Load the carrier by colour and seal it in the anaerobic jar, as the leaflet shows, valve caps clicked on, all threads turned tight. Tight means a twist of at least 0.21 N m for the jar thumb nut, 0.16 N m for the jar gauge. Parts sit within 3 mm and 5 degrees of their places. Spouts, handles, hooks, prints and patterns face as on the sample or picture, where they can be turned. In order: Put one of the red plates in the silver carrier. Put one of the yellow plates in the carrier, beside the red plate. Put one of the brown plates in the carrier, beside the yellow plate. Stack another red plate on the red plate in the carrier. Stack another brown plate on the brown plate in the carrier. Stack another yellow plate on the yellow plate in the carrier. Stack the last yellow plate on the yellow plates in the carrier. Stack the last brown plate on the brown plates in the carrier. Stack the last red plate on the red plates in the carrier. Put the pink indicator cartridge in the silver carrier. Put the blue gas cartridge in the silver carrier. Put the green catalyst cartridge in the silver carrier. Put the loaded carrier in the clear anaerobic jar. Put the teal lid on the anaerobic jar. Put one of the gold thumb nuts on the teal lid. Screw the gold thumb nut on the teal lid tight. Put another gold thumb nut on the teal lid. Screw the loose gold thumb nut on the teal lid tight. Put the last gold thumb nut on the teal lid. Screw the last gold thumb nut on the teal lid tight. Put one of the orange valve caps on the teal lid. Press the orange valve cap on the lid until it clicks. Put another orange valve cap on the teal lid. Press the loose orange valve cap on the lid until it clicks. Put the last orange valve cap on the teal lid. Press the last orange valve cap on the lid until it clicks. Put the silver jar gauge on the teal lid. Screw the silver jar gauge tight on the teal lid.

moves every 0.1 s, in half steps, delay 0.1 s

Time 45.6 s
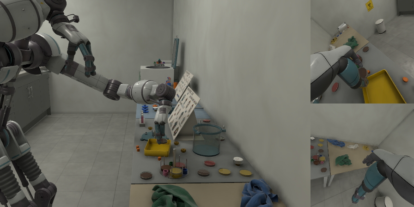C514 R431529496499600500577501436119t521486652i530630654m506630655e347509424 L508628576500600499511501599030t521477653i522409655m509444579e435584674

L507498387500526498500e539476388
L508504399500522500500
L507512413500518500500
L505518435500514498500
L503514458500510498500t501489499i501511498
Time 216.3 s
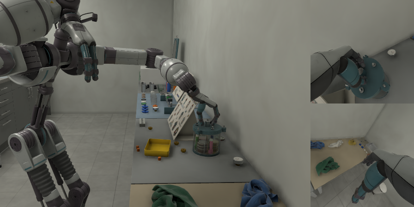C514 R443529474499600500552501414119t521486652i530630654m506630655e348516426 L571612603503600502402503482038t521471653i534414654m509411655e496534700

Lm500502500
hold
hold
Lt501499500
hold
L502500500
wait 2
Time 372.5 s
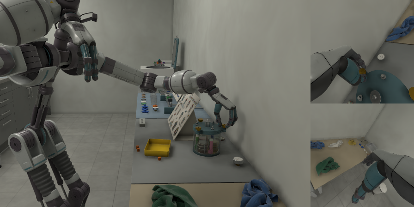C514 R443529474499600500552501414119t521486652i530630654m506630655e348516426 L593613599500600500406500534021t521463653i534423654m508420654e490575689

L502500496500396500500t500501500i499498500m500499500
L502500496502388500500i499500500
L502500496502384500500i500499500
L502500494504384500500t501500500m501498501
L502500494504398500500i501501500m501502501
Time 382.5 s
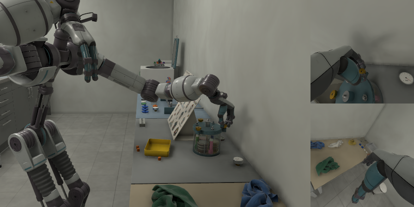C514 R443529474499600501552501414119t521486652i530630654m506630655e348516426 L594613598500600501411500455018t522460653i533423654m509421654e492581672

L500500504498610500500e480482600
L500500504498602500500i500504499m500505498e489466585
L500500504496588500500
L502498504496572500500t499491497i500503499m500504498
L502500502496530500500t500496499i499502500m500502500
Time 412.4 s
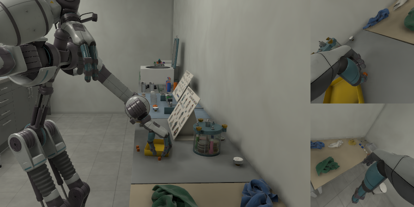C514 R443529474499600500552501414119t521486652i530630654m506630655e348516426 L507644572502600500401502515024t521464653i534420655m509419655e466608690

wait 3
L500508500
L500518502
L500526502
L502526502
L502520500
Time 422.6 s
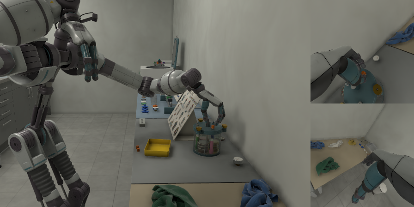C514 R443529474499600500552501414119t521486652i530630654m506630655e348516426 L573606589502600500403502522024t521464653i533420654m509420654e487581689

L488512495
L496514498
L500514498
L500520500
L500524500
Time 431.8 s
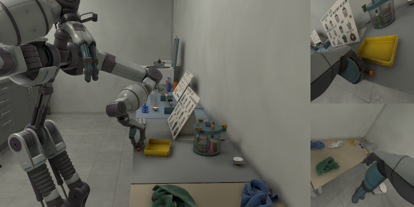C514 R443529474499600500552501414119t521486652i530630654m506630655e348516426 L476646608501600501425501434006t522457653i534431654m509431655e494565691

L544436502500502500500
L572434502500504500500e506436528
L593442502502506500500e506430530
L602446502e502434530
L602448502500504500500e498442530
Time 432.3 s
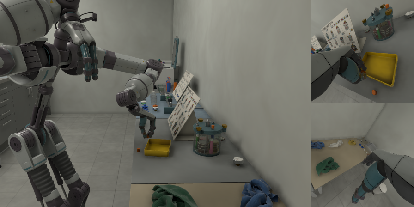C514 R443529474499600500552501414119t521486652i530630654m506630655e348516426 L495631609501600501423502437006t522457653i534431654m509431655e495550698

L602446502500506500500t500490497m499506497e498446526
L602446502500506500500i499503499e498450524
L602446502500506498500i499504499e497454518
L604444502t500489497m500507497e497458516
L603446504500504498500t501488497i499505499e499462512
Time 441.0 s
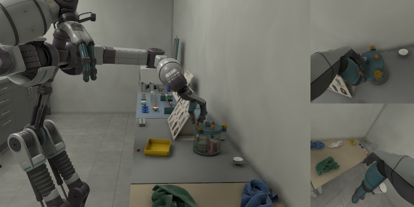C514 R442529474499600500552501414119t521486652i530630654m506630655e348516426 L557609601504600504417505445023t522465654i534420655m509422652e500534691

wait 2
Lm502482509
hold
L498554500
L498540500m502481509
L498522500
L496496500492506505500e492490521
L490474503492512505500
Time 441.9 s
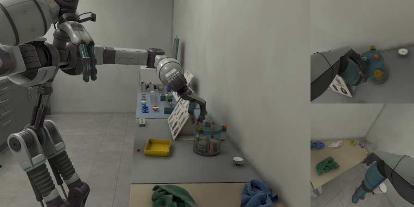C514 R442529474499600501552501414119t521486652i530630654m506630655e348516426 L556608600503600504416504445025t522465654i534420655m509419655e500533692

L474474504494522502500
L456486502496532500500m499507497
L444504501498538500500m499514494e476494548
L444518501498538502500m499513494e476498546
L448528498500538502500m499507497e476506546
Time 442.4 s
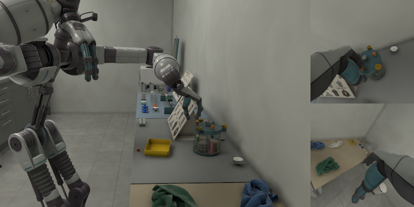C514 R443528474499600500552501414119t521486652i530630654m506630655e348516426 L547604601502600501405502467027t522465654i534420655m510415657e495530703

L450532498500540502500e475508542
L448532500500540500500e474506544
L446530502498538500500
L446530500498538502500
L448530500500538502500
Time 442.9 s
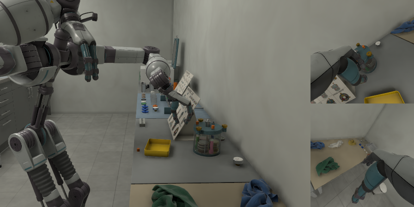C514 R443529474499600501552501414119t521486652i530630654m506630655e348516426 L533611600502600500400502502025t522465654i534420655m509419655e488532714

L448530500500540502500
L448530500498540502500e473504536
L448528500498538500500
L448530500500538500500
L448528500500538502500
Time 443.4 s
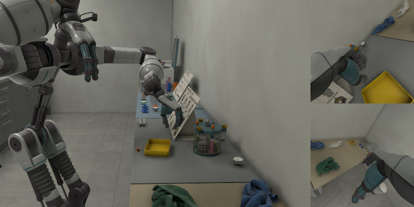C514 R443529474499600501552501414119t521486652i530630654m506630655e348516426 L520618600502600500407502536025t522465654i534420655m509419655e482534722

L448530500498538502500
L448530500498538502500e476502526
L448530500500540502500e482498520
L448526500500540500500e483498517
L446530500500538502500e485502517
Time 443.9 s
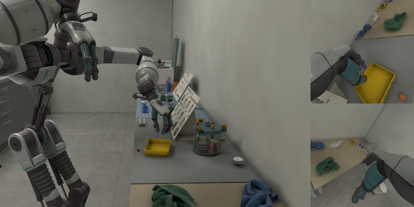C514 R443529474499600500552501414119t521486652i530630654m506630655e348515426 L508624600502600499422502563025t522465654i534420655m509419655e477534727

L448528500498538502500e487500513
L450528500498538502500
L448528500500538500500
L448526498500538500500
L448528500500538502500
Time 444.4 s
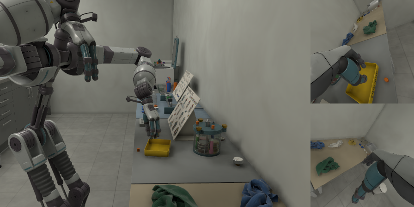C514 R443529474499600500552501414119t521486652i530630654m506630655e348516426 L493631600502600498451502587025t522465654i534420655m509419655e474535730

L450530500500540502500
L450536498500538502500e517488483
L452544498500536502500
L462542499500528502500e515506483
L474534500500520502500e505518492
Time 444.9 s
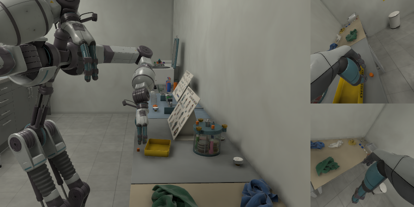C514 R443529474499600500552501414119t521486652i530630654m506630655e348516426 L480640600501600498483502598025t522465654i534420655m509419655e478534727

L488520501
hold
hold
hold
hold
hold
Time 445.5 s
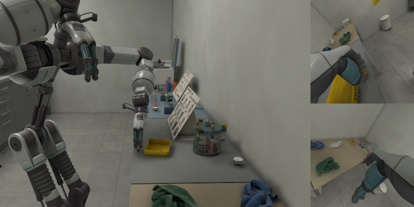C514 R443529474499600500552501414119t521486652i530630654m506630655e348515426 L477644600500600498489502599025t522465654i534420655m509419655e478536727

hold
L498514500
L498528500
L498534500
L502526500
L500514500
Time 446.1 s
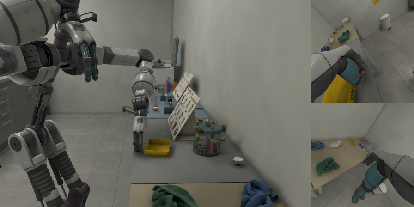C514 R443529474499600500552501414119t521486652i530630654m506630655e348516426 L477649600500600498489502599025t522465654i534420655m509419655e478539726

hold
hold
L500502500
L500500500t500498500i500502500m500503500
Lt500495500i500505500m500506500
Lt500495500i500505500
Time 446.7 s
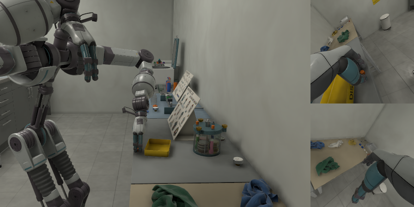C514 R443529474499600500552501414119t521486652i530630654m506630655e348516426 L477649600500600498489502599023t522464654i534421655m509421655e478539726

Lt500494500i500505500m500506500
Lt500495500i500505500m500506500
Lt500495500i500505500m500506500
Li500506500m500503500
L500500500t500499499i500506500m500500499
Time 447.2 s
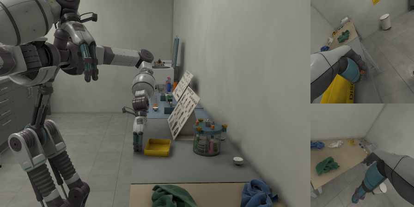C514 R443529474499600500552501414119t521486652i530630654m506630655e348515426 L477649600500600498489502599009t522458654i534429655m509429656e478539726

Li500506500
Lt500493498i499501499m500505498
Lt500489497i499501498m500507497
Lt501489497i499501498m500507498
hold
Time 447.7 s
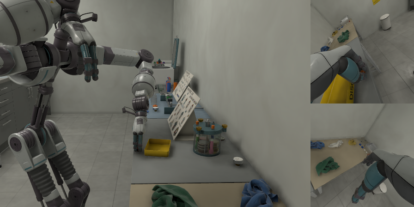C514 R443529474499600500552501414119t521486652i530630654m506630655e348515426 L477649600500600498489502599005t522456653i534432654m509429655e478539726

Lt500491498i499503499
hold
hold
hold
L502484500
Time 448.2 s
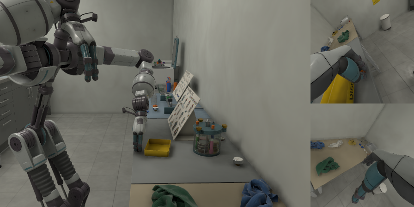C514 R443529474499600500552501414119t521486652i530630654m506630655e348515426 L477649600500600498489502599005t522456653i534432654m509429655e478539726

L506464502
L524442504500494500500
L545432508502488500500
L573432512502480500500e489454517
L593440512500476500500e491458513
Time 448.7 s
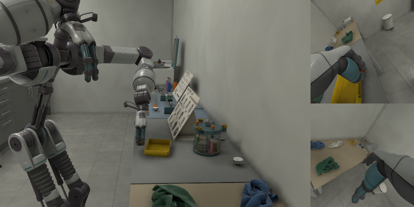C514 R443529474499600501552501414119t521486652i530630654m506630655e348516426 L484637601500600498483502599005t522456653i534432654m509429655e476531729

L606448515500472500500e491466511
L608446515500472500500
L608448517500472500500
L606446517500472500500t499490497m499508497
L606446515500472498500t499491497e504476496
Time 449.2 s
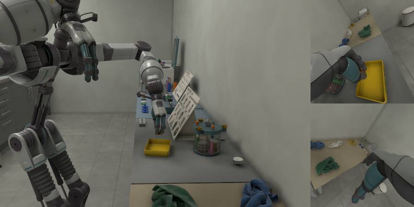C514 R443529474499600500552501414119t521486652i530630654m506630655e348515426 L511623605500600498460502591005t522456653i534432654m509429655e474523731

L606446515500472498500
L606448515502472498500
L608446515502472500500t498491498m500507497
L608446515500472500500t498490497e515476483
L606448517500472498500t498491498e518476476
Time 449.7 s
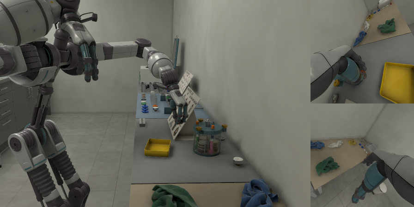C514 R443529474499600500552501414119t521486652i530630654m506630655e348516426 L538609609500600498438501579005t522456654i534432654m509429656e477518728

L608450515500472498500t499490497e520478474
L610458515502470498500t499489497m499508496e525484468
L614476517502470498500t499490497i500502499m499507496e531488461
L612500517502470498500t499489496i500503499m499508496e535498457
L603522514500472498500t499488496i499503499e536510455
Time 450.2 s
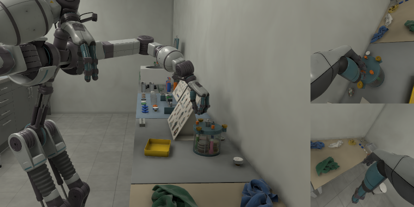C514 R443529474499600500552501414119t521486652i530630654m506630655e348516426 L566599613500600499420501560005t522456654i534432654m509429655e484514719

L589532513500476498500t499488496e533512457
L565532511500482498500m499509496
L543522507502488496500i499504499
L520514502
hold
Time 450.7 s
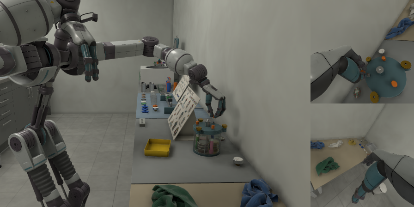C514 R443529474499600500552501414119t521486652i530630654m506630655e348516426 L584605616501600499411501546004t522455653i533432654m509429655e489516712

Lt498492498i500502499m500507497
L498502500500500500500
hold
hold
hold
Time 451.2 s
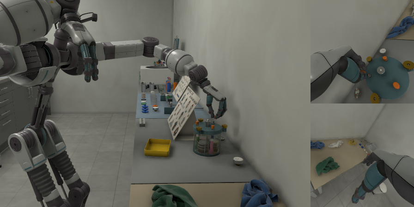C514 R443529474499600500552501414119t521486652i530630654m506630655e348516426 L584606616501600499411502546005t522456654i534433654m509429655e489517712

L498502500
L494504498
L492506497
L492506495
L492506495
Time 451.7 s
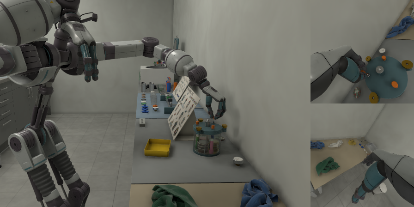C514 R443529474499600500552501414119t521486652i530630654m506630655e348516426 L583607615501600499411502546005t522456654i534433654m509429655e489517712

L492506495
L492508497
L492508497
L496510498
L500510500
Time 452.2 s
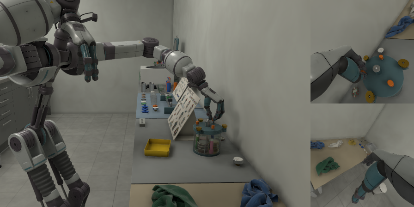C514 R443529474499600500552501414119t521486652i530630654m506630655e348516426 L581609614501600499411502546005t522456654i534433654m509429655e489518712

L500512500
L500512500
L500512500
L500512500
L498510500t499490497i500501500
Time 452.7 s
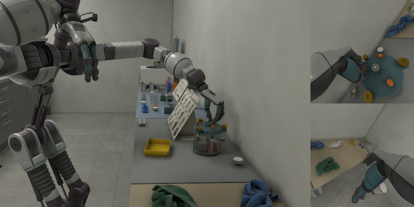C514 R443529474499600500552501414119t521486652i530630654m506630655e348516426 L581611614502600499411502546005t522456654i534433654m509430655e490519712

Lt499489497m499508497
L500500500t500487496i499502499m499509496
Li499503499
Lt499488496
hold
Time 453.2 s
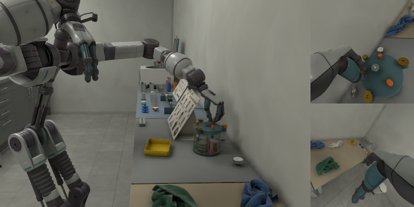C514 R443529474499600500552501414119t521486652i530630654m506630655e348516426 L581611614502600499411502546004t522455653i534432654m509430655e490519712

hold
hold
L500502500t499493498i499502499m500505498
Lt500499500i500501500m500501500
Lt500501500i500499500m500499500
hold
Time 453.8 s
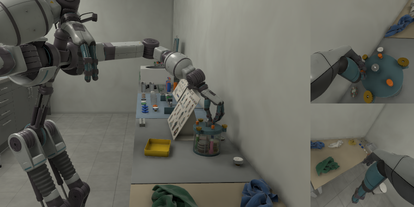C514 R443529474499600500552501414119t521486652i530630654m506630655e348516426 L581611614502600499411502546005t522456654i534432654m509429655e490519712

Lt500501500i500498500m500499500
Li500498500m500499500
Lt500504500i500495500m500496500
Lt500508499i500489500m500491499
Lt500508499i500488500m500490499
Lt499504500i500493501m500495500
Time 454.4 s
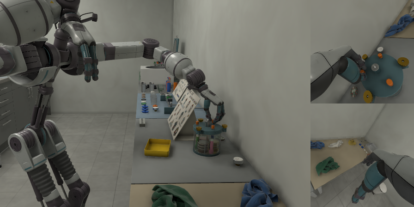C514 R443529474499600500552501414119t521486652i530630654m506630655e348516426 L581612614501600499411502546015t522460653i534426654m509424655e490520712

Li500499500
Lm500501500
hold
hold
L500486502
L498474500
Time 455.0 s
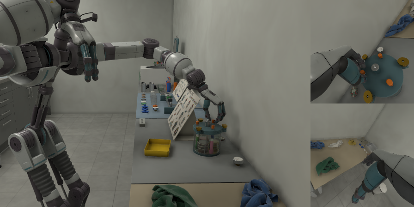C514 R443529474499600500552501414119t521486652i530630654m506630655e348516426 L581611614501600499411502546025t521464653i534420654m509419654e489519712

L486470497
L473480492
L471492490
L477504492
L488512495
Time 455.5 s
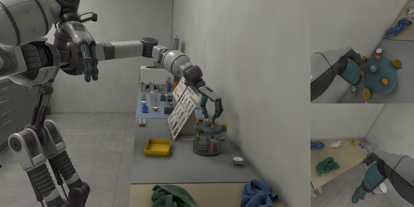C514 R443529474499600501552501414119t521486652i530630654m506630655e348516426 L576607613502600499411502546025t521464653i534420654m509419654e488518714

L496514498
L500516500
L500518500
L498522502e504502496
L498528502m501499502
